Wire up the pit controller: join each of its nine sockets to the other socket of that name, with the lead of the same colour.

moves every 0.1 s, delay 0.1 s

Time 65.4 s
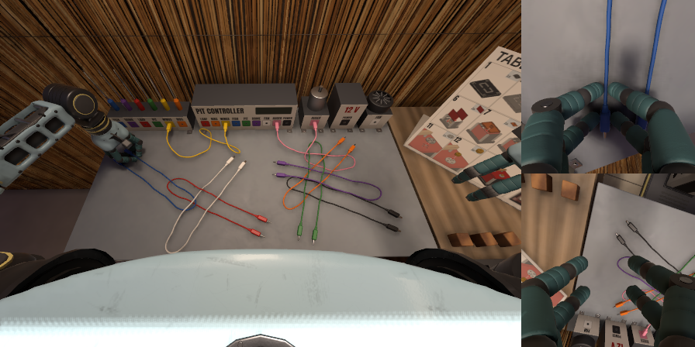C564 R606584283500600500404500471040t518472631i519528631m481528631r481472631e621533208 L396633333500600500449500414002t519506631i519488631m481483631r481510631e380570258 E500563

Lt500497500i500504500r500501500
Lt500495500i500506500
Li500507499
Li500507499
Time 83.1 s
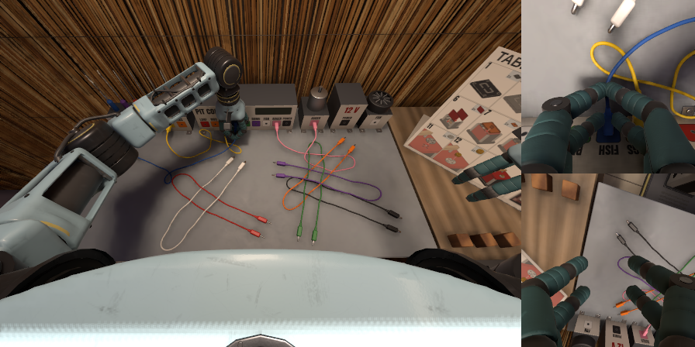C564 R605584283500600500404500471040t518472631i519528631m481528631r481472631e621533207 L481626349500600497400500502000t519503631i519494631m481490630r481511630e426577297 E500563

L499488496t500525501i500475500m500481501r500518501
L500478493501501500500t500522502m500480501r500519501
L504473482501510500500t500508501i500488501m500490501r500510501
L509475470500522500500t500501500m500497500r500503500
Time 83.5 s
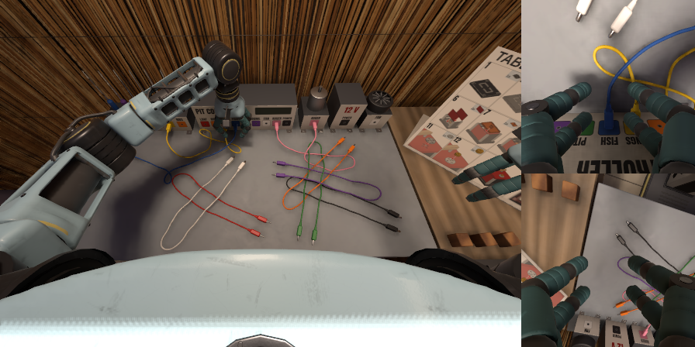C564 R605584283499600500404500471040t518472631i519528631m481528631r481472631e620533208 L481621348500600498400500503040t519529631i519473631m481472631r481528631e425576298 E500563

L512483461500532500500m500501500e489495499
L514491457500538500500r500499500e488490500
L514497456500541500500e490491500
L514499457500541500500
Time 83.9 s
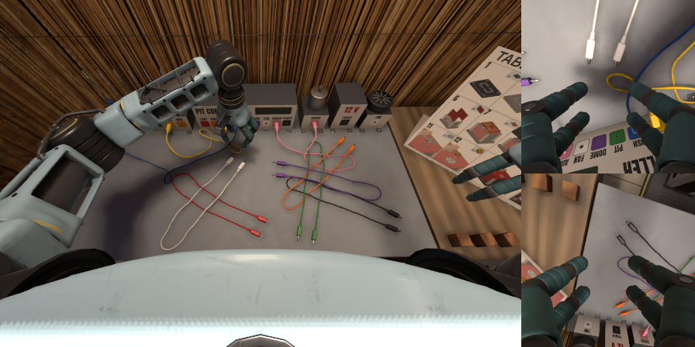C564 R605584283499600500404500471040t518472631i519528631m481528631r481472631e621533208 L486615334499600500409499542041t519529631i519471631m481471631r481529631e421574297 E500563

L514500457500540499500i500501500
L515500457499538499500
L513500462499531499500
L510500469499521500500
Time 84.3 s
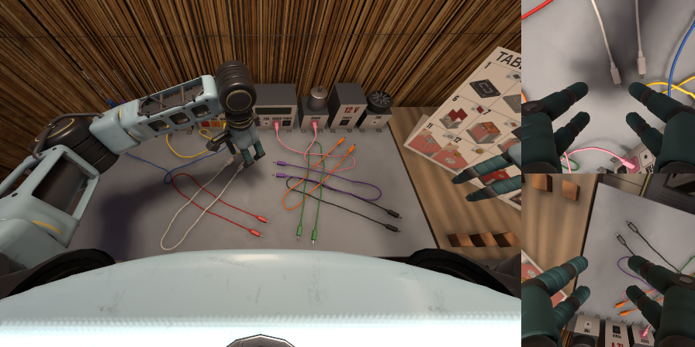C564 R605584283499600500404500471040t518472631i519528631m481528631r481472631e621533208 L491615319500600501440499580040t519529631i519472631m481472631r481528631e419573297 E500563

L505500481500511500500
L502500491
hold
hold
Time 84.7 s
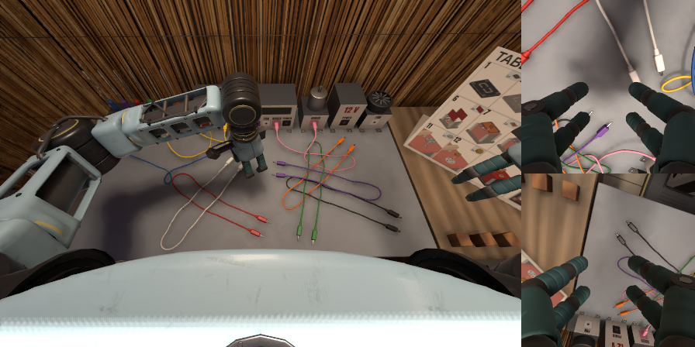C564 R605584283500600500404500471040t518472631i519528631m481528631r481472631e621533208 L493615313500600501451499587040t519529631i519472631m481472631r481528631e420574297 E500563

hold
B498503505
B493510518
B488517533
L495499497500500499500 B485520538
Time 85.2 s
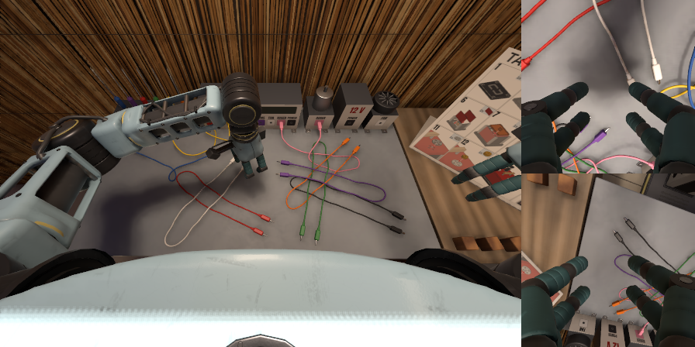C564 R605584283499600500404499471040t518472631i519528631m481528631r481472631e619533206 L492615313499600500451499587040t519529631i519472631m481472631r481528631e420574298 E500563

B488516530
B495507514
hold
hold
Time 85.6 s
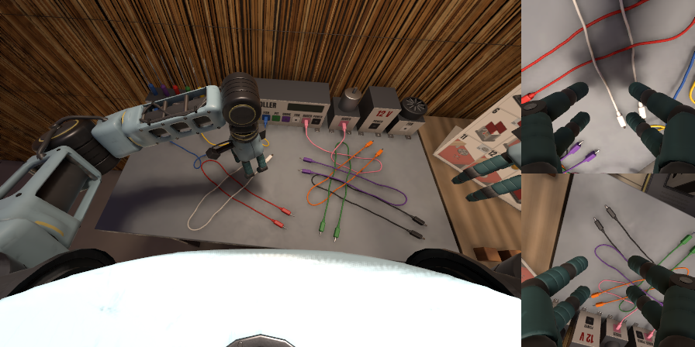C563 R606583283500600500404500471040t518472631i519528631m481528631r481472631e623533209 L494615313501600500451500587040t519529631i519472631m481472631r481528631e422574298 E500563

hold
hold
hold
hold
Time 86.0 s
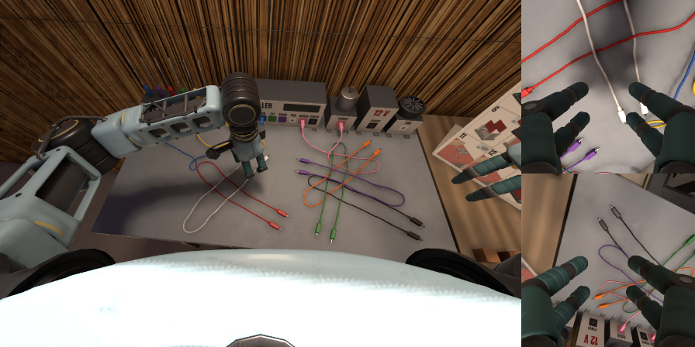C564 R605584283499600500404500471040t518472631i519528631m481528631r481472631e620533208 L493615313500600500451500587040t519529631i519472631m481472631r481528631e419574297 E500563

hold
hold
hold
hold
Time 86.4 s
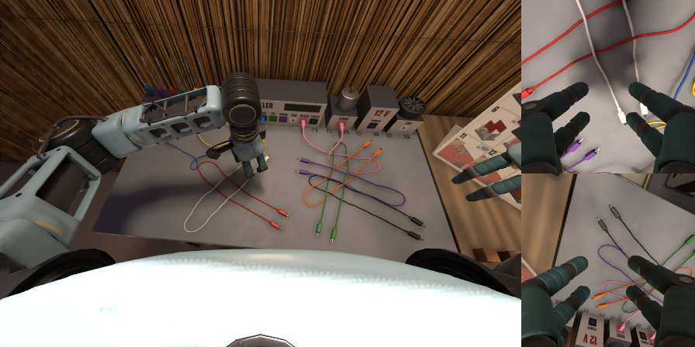C564 R605584283499600500404499471040t518472631i519528631m481528631r481472631e620533208 L493615313500600500451500587040t519529631i519472631m481472631r481528631e419574297 E500563

hold
L503500488500507500500e500496502
L508500476500514500500e503490505
L513501464500526500500e506493505
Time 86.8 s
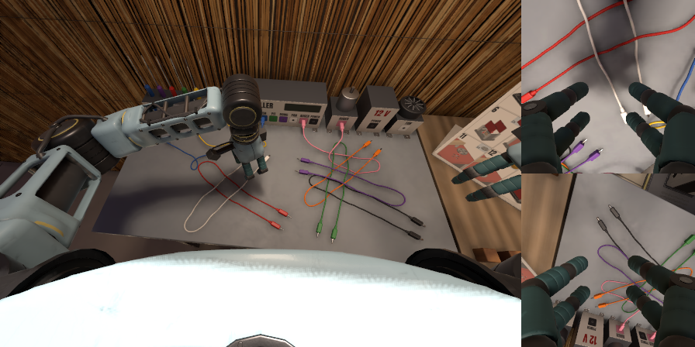C564 R605584283500600500404500471040t518472631i519528631m481528631r481472631e621533208 L494615311500600500456500590040t519529631i519472631m481472631r481528631e420574297 E500563

L515502457500535500500e510497505
L515504455500542500500
L515507456499544500500
L515512456499543500500
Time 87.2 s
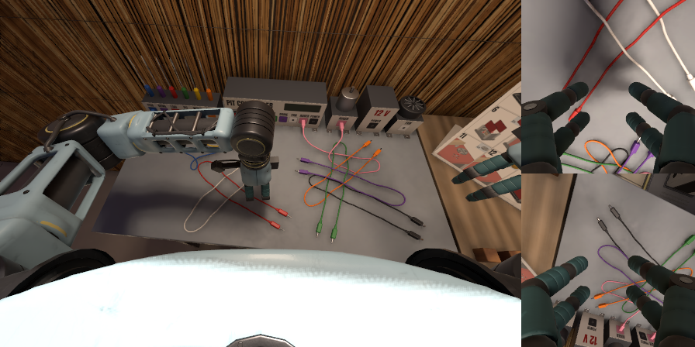C564 R605584283500600500404500471040t518472631i519528631m481528631r481472631e621533208 L500616296500600501499499600040t519529631i519472631m481472631r481528631e423572299 E500563

L514515457499541500500
L512516462499533500500
L509514470500523499500
L505510482500513499500
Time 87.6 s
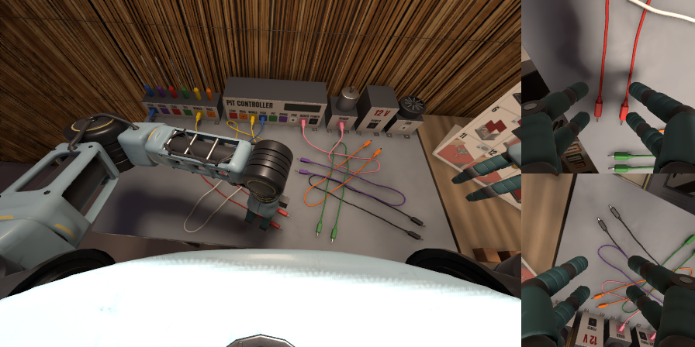C564 R605584283500600500404500471040t518472631i519528631m481528631r481472631e620533208 L505622281500600500545500589040t519529631i519472631m481472631r481528631e430574300 E500563

hold
hold
hold
L500508499t500495500i500505500m500505500r500495500
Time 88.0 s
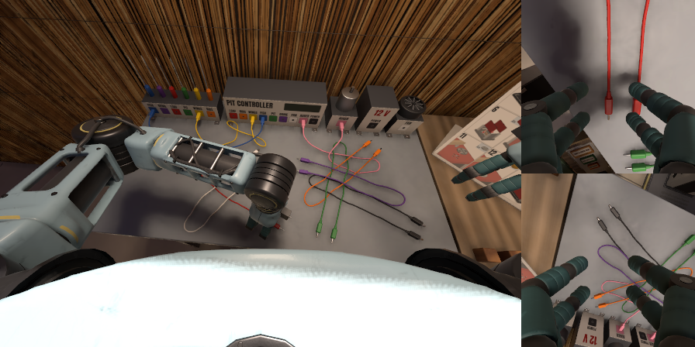C564 R605584283500600500404500471040t518472631i519528631m481528631r481472631e621533208 L506624278500600500552500585040t519529631i519472631m481472631r481528631e432575300 E500563

L500517499
L500521499t500495500i500505500m500505500r500495500
L499520499t500495500i500505500m500505500r500495500
L499514499500500500500t500495500i500505500m500505500r500495500
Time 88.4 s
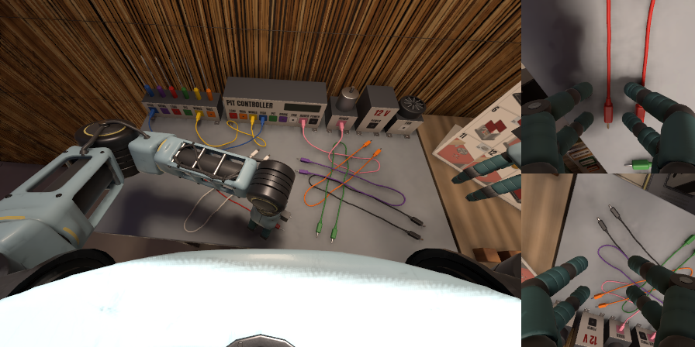C564 R605584283499600500404500471040t518472631i519528631m481528631r481472631e620533208 L506630278500600500552500585030t519523631i519477631m481476631r481523631e432577299 E500563

L499509499t500495500i500505500m500505500r500495500
L499504499t500495500i500505500m500505500r500495500
L499502499t500495500i500505500m500505500r500495500
Lt500495500i500505500m500505500r500495500
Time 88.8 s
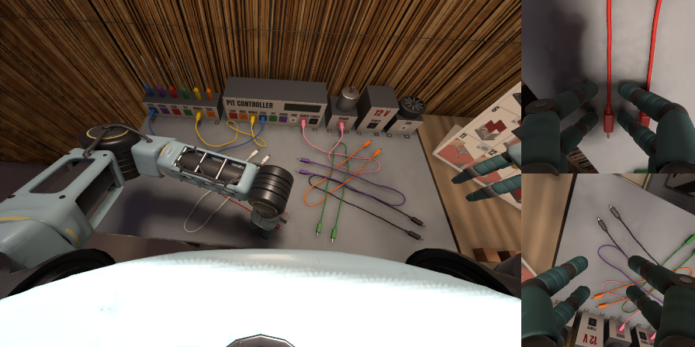C564 R605584283499600500404500471040t518472631i519528631m481528631r481472631e621533208 L506633278500600500552500585018t519517631i519483631m481482631r481518631e432578299 E500563

Lt500495500i500505500m500505500r500495500
Lt500495500i500505500m500505500r500495500
Lt500495500i500505500m500505500r500495500
Lt500495500i500505500m500500499r500501500
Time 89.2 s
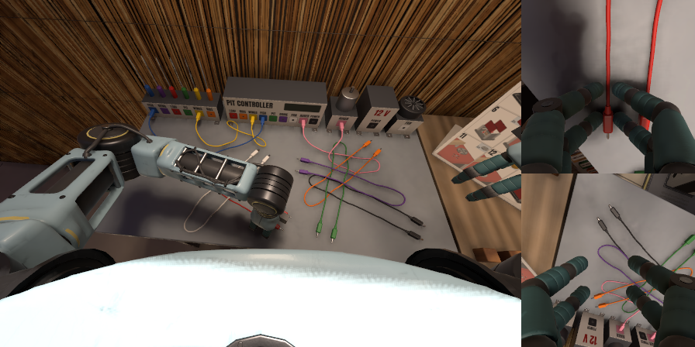C564 R605584283500600500404500471040t518472631i519528631m481528631r481472631e621533208 L506633278500600500552500585006t519511631i519488631m481487631r481513631e432578298 E500563

Lt500495500i500505500m500500499r500501500
L499500499t500496500i500505500
Lt500486492i500522488m500524489r500476488
Lt500472480i500540467m500542469r500457468
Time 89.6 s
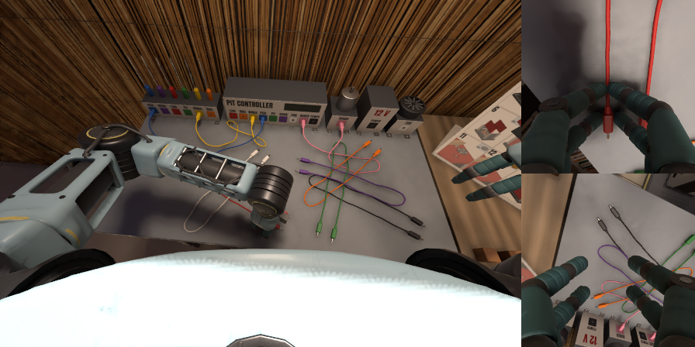C564 R605584283499600500404500471040t518472631i519528631m481528631r481472631e621533208 L506633278500600500552500585000t519506632i519492632m481487631r481513631e432578299 E500563

Lt500464468i500548446m500550450r500450448
Lt500466470i500547447r500450449
Li500546448
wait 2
L499487499
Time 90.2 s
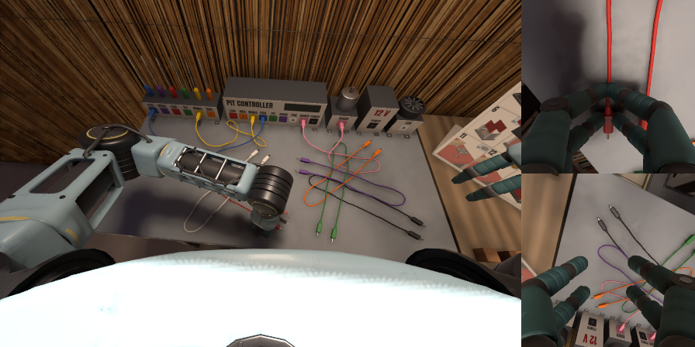C564 R605584283499600500404500471040t518472631i519528631m481528631r481472631e621533208 L506633278500600500552500585000t519504629i519494630m481490630r481511631e432578298 E500563

L498474499500499500500
L493460501500495500500
L484455503500491500500
L468465509500486500500
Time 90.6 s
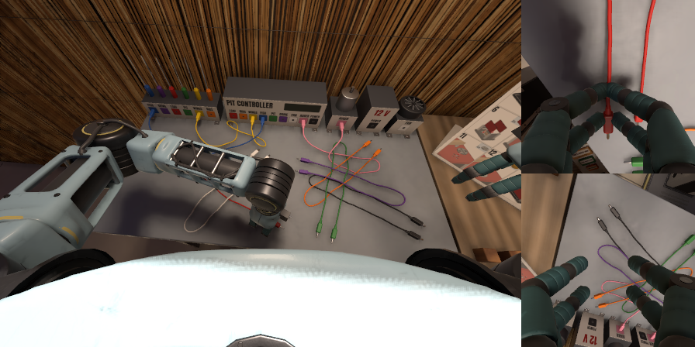C564 R605584283499600500404500471040t518472631i519528631m481528631r481472631e620533208 L505625278500600500550500587000t519504629i519494630m481490630r481511631e432575300 E500563

L452480517500483500500t499467472
L444492526500480500500
L443498532500477501500
L443500534500476501500
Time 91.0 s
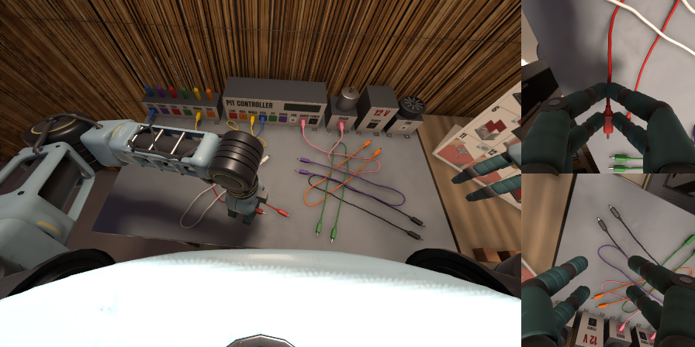C564 R605584283499600500404499471040t518472631i519528631m481528631r481472631e620533208 L491616284501600500532500595000t519504629i519494630m481490630r481511631e415571297 E500563

L443500531500476501500
L440500526500477501500
L438500521500477501500
L436500517500477501500
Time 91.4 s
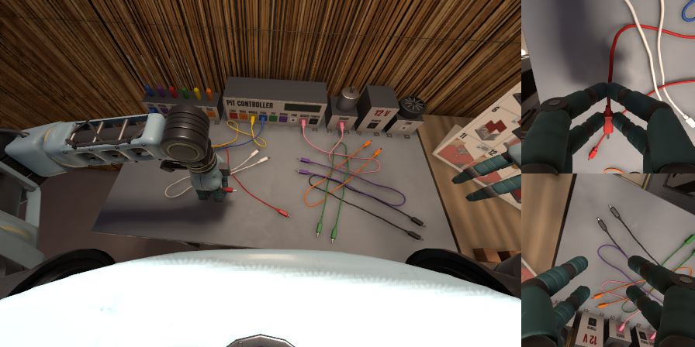C564 R606584283499600500404499471040t518472631i519528631m481528631r481472631e621533208 L471616296501600500503500600000t519504629i519494630m481490630r481511631e395566284 E500563

L435500515501476501500
L435500510501475501500
L435500506500475501500
L435499501500474501500
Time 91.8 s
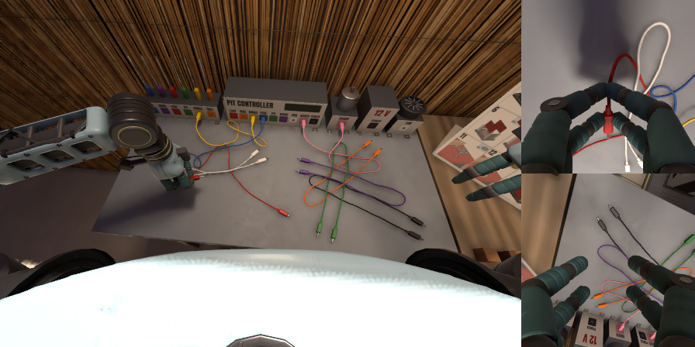C564 R606584283499600500404500471040t518472631i519528631m481528631r481472631e621533208 L448616302501600500473500596000t519504629i519494630m481490630r481511631e380560265 E500563

L435499497500472500500
L436500496500471501500
L438500500500470501500
L449500517500471501500
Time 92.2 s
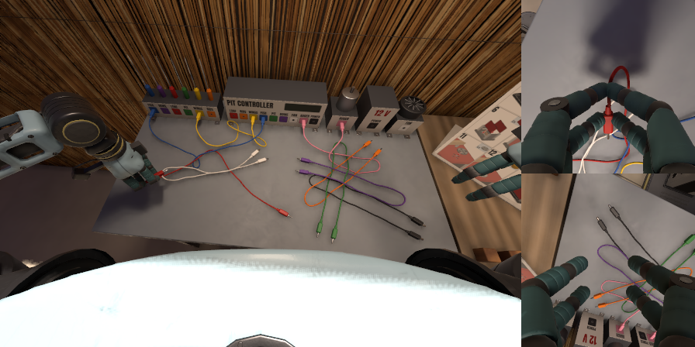C564 R606584283499600500404500471040t518472631i519528631m481528631r481472631e621533208 L424616303501600500441501581000t519504629i519494630m481490630r481511631e374551245 E500563

L463499537500472501500
L486500552500474501500
L505500559500475501500
L520500561501476501500e516520560
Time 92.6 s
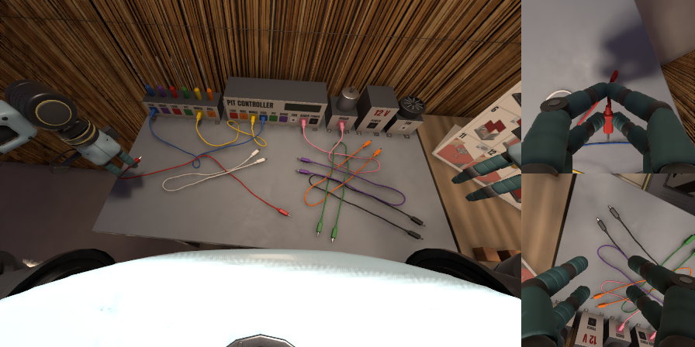C564 R606584283500600500404500471040t518472631i519528631m481528631r481472631e621533209 L409616314501600499416501555000t519504629i519494630m481490630r481511631e374551247 E500563

L527499560501478501500e522519560
L529499560502480501500e528515560
L529502559501482501500
L526511556501484501500
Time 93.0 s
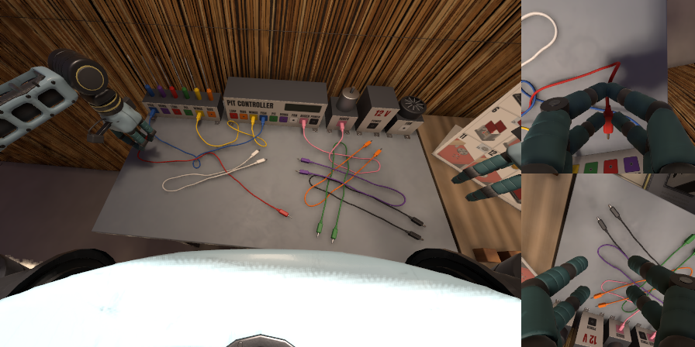C564 R606584283500600500404500471040t518472631i519528631m481528631r481472631e621533208 L417616335500600499404501529000t519503629i519494631m481490630r481511631e381559268 E500563

L523519552501487500500
L516524540502492500500
L510524527
L505516513502499501500
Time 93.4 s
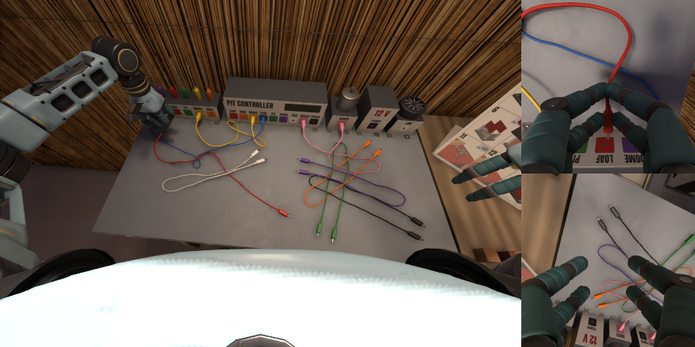C564 R606584283500600500404500471040t518472631i519528631m481528631r481472631e621533207 L424622354501600499401501512000t519503629i519494631m481490630r481511631e394563284 E500563

hold
hold
hold
hold
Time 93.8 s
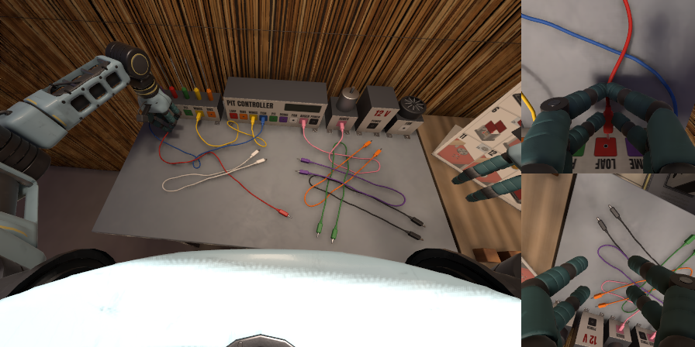C564 R606584283500600500404500471040t518472631i519528631m481528631r481472631e621533208 L425626358500600500401500510000t519503629i519494630m481490630r481511631e397565287 E500563

hold
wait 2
L501499499
hold
hold
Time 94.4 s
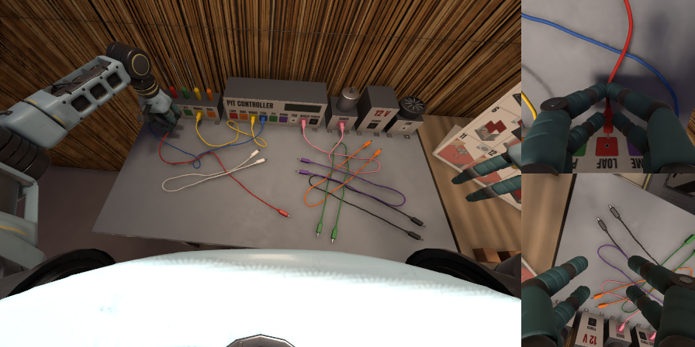C564 R606584283500600500404500471040t518472631i519528631m481528631r481472631e621533208 L426626358500600500401500511000t519503629i519494630m481490630r481511631e397565287 E500563

hold
L500501503
L501501507501500500500
L501501508
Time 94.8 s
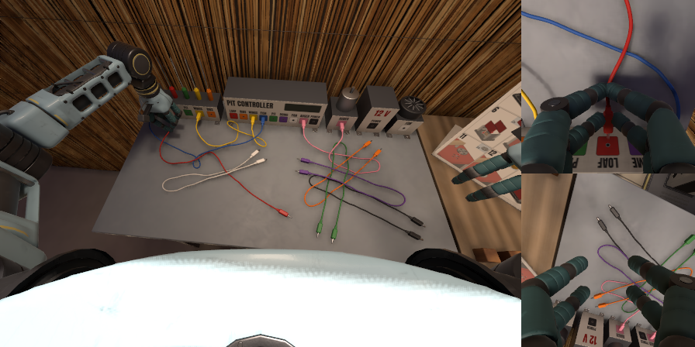C564 R606584283500600500404500471040t518472631i519528631m481528631r481472631e621533208 L426626359500600500401500511000t519503629i519494630m481490630r481511631e398565287 E500563

L501500507
L501500506
L500499505
L500499503
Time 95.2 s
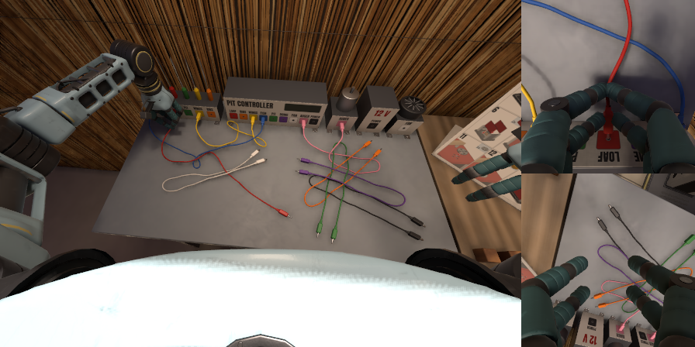C564 R606584283500600500404500471040t518472631i519528631m481528631r481472631e621533208 L426627362500600501401500511000t519503629i519494630m481490630r481511631e400565289 E500563

hold
hold
L500500502
L500500504
L500500507
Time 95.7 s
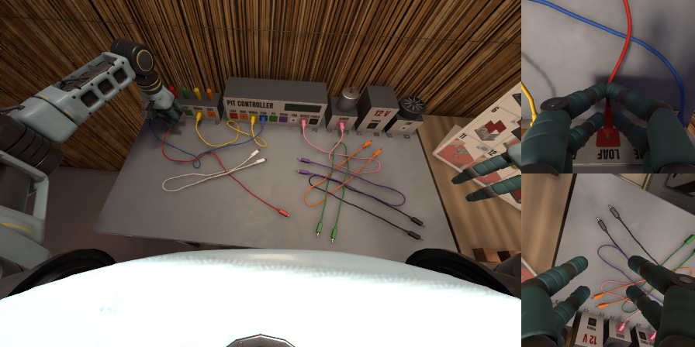C564 R606584283500600500404500471040t518472631i519528631m481528631r481472631e621533208 L426626363500600501401500511000t519503629i519494630m481490630r481511631e401565290 E500563

L501500509
L501500511
L501500512
L501500510
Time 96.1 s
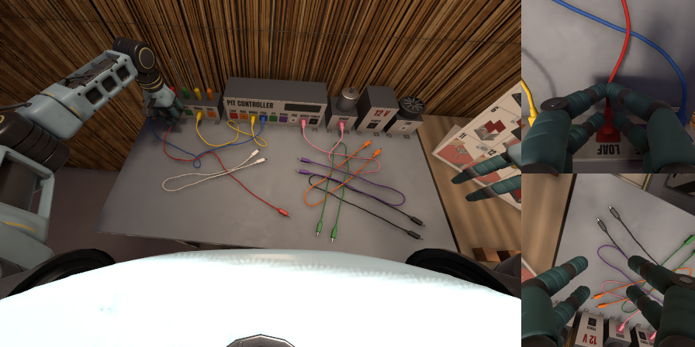C564 R606584283500600500404500471040t518472631i519528631m481528631r481472631e621533209 L427626365500600501401500511000t519503629i519494630m481490630r481511631e404565293 E500563

hold
L500500505
L500500501
L500500498
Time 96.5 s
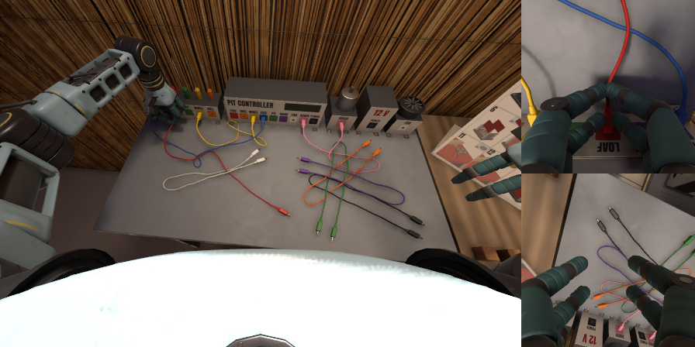C563 R606584283500600501404500471040t518472631i519528631m481528631r481472631e621534210 L427626367500600500401500511000t519503629i519494630m481490630r481511631e405566294 E500563

L500500496
hold
L500500497
hold
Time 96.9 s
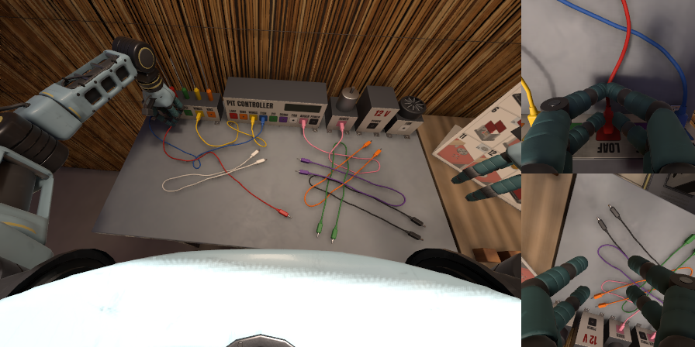C564 R606584283500600500404500471040t518472631i519528631m481528631r481472631e621533208 L427626364500600501401500511000t519503629i519494630m481490630r481511631e403565291 E500563

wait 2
Lt499471476i500543456m500545458r500454456
L500499497t500489491i500524481m500526482r500472481
L500498497t500515501i500491499m500495499r500504498
L500496497t500524502i500477501m500482501r500517500
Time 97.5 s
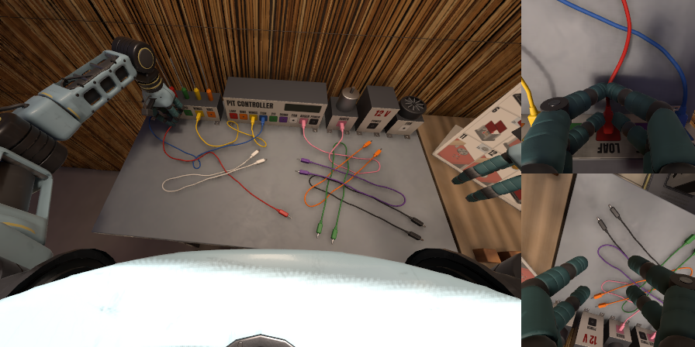C564 R606584283500600500404500471040t518472631i519528631m481528631r481472631e621533207 L427626364500600501401500511000t519504629i519495630m481490630r481511631e403565290 E500563

L499487496t500525502i500473502m500480501r500519500
L501477494500501500500t500515501i500482502r500516501
L512473485500506500500t500504500i500493500m500494500r500506500
L525474475500513500500t500499500i500499500e487490492
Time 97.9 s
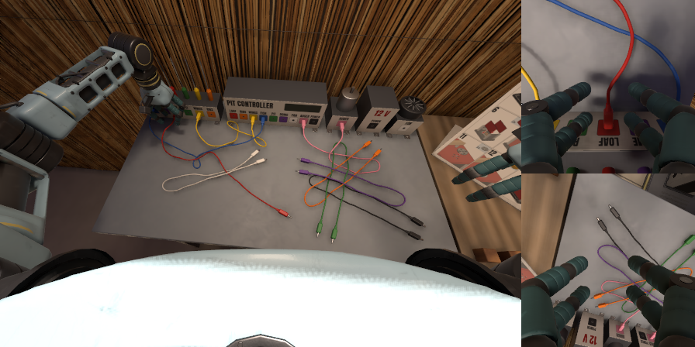C564 R606584283500600500404500471040t518472631i519528631m481528631r481472631e621533208 L427622363500600501401499511041t519529631i519473631m481473631r481528631e402564290 E500563

L536483465499519500500r500499500
L542491460499523500500
L546498457499527499500
L547500457499530499500
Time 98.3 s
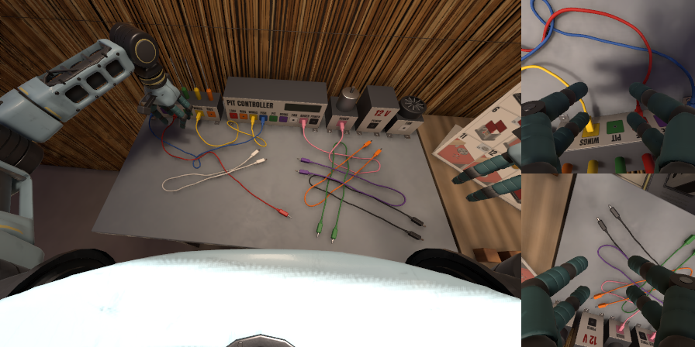C564 R606584283500600500404500471040t518472631i519528631m481528631r481472631e621533208 L438615353499600502405499531041t519529631i519471631m481471631r481529631e397562287 E500563

L547500458499533499500
L547500458499535500500
L547500457499536500500
L548500457498537500500
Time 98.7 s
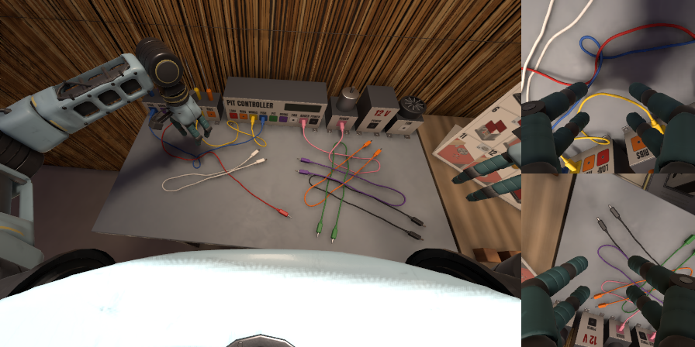C564 R606584283500600500404500471040t518472631i519528631m481528631r481472631e621533208 L455615338500600502425499566041t519529631i519471631m481471631r481529631e397563287 E500563

L548500457498537499500e517502513
L547500458499538499500
L547500458499538500500
L547500458499537500500
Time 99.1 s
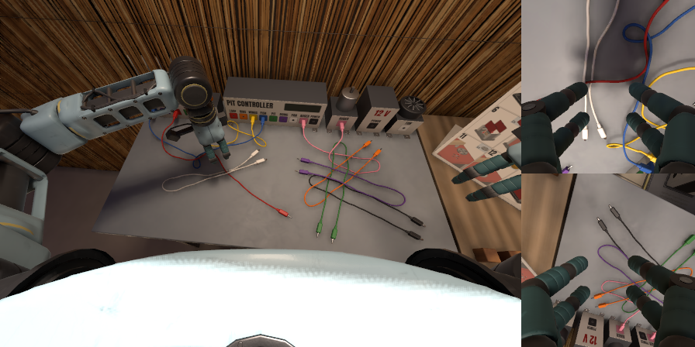C564 R606584283500600500404500471040t518472631i519528631m481528631r481472631e621533208 L472615322500600501462499593041t519529631i519471631m481471631r481529631e402564291 E500563

L547500458499535500500
L546501458500534499500
L546503458500532499500
L545506459499530499500
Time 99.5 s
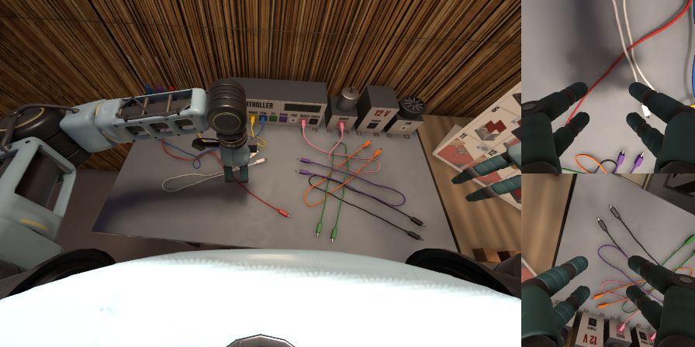C564 R605584283500600500404500471040t518472631i519528631m481528631r481472631e621533208 L490615307500600500507500600041t519529631i519471631m481471631r481529631e414566297 E500563

L543511460499526500500
L540516463500522500500
L532517470500516499500
L523515478500511499500
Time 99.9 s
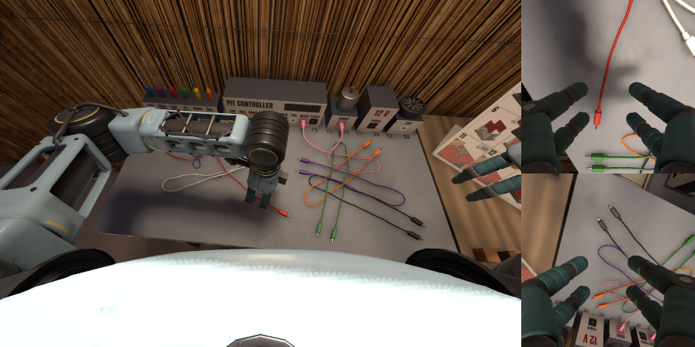C564 R605584283500600500404500471040t518472631i519528631m481528631r481472631e620533208 L506619293499600500541500591041t519529631i519471631m481471631r481529631e430569302 E500563

L512509487500506499500
hold
hold
hold
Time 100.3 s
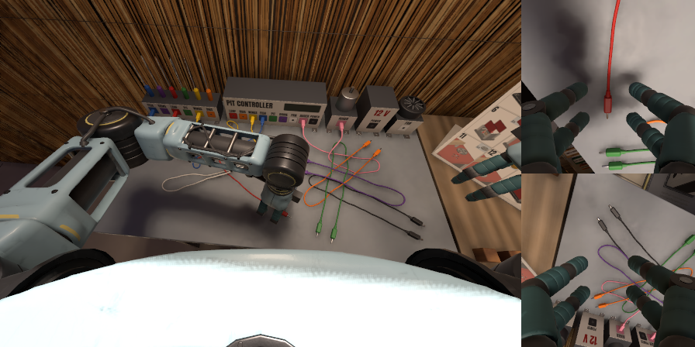C564 R605584283500600500404500471040t518472631i519528631m481528631r481472631e620533208 L512623287500600500550500587041t519529631i519471631m481471631r481529631e437572302 E500563

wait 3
L499500499
L498500499
hold
hold
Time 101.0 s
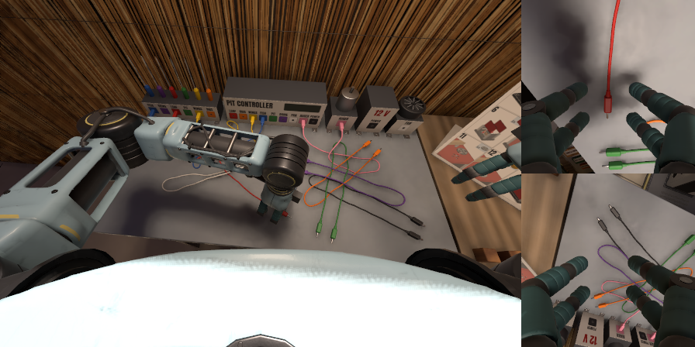C564 R605584283499600500404500471040t518472631i519528631m481528631r481472631e620533208 L512623287500600500550500587041t519529631i519471631m481471631r481529631e437572302 E500563

hold
L500509499500501500500t500496500i500505500m500504500r500496500
L500518499500502500500
L500523498t500496500i500505500m500504500r500496500
